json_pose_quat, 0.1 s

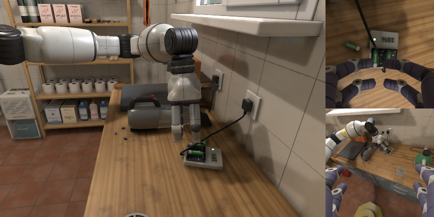R 529 66 471, 16 76 -63, 92 -34 -18, 202, tips 29 -117 235, 29 116 235, -29 116 235, -29 -116 235. L 704 591 63, 21 -12 -97, 45 -87 20, 26, tips 30 23 211, 29 -28 214, -29 -23 210, -29 23 210. Camera 977 36 476, -51 74 -43, 82 58 1
{"right": {"position": [0.529, 0.066, 0.471], "rotation": [0.309, -0.763, -0.483, -0.300], "gripper": 0.202, "thumb": [0.029, -0.117, 0.235], "index": [0.029, 0.116, 0.235], "middle": [-0.029, 0.116, 0.235], "ring": [-0.029, -0.116, 0.235]}, "left": {"position": [0.704, 0.591, 0.063], "rotation": [0.083, 0.963, 0.240, 0.091], "gripper": 0.026, "thumb": [0.030, 0.023, 0.211], "index": [0.029, -0.028, 0.214], "middle": [-0.029, -0.023, 0.210], "ring": [-0.029, 0.023, 0.210]}}

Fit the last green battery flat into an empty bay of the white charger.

{"right": {"position": [0.530, 0.066, 0.470]}, "left": {"position": [0.695, 0.621, 0.076], "rotation": [0.055, 0.915, 0.392, 0.075], "gripper": 0.020, "index": [0.029, -0.023, 0.211]}}
